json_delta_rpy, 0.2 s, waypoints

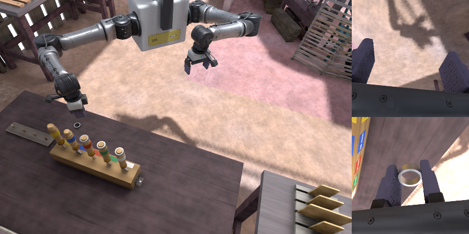R 410 -573 179, 0 0 -100, -99 16 0, 30. L 448 3 277, 0 0 -100, 0 -100 0, 94. Base. Camera 1151 -518 983, -53 32 -79, 45 89 6

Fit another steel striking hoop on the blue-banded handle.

{"right": {"position": {"x": 71.6, "y": -32.9, "z": 79.3}, "rotation": {"roll": -0.2, "pitch": -0.1, "yaw": -11.7}, "grip": 0.00}, "left": {"position": {"x": 0.4, "y": -0.8, "z": -0.1}}, "base": {"forward": 0.1, "left": 0.0, "turn_left": 0.0}}
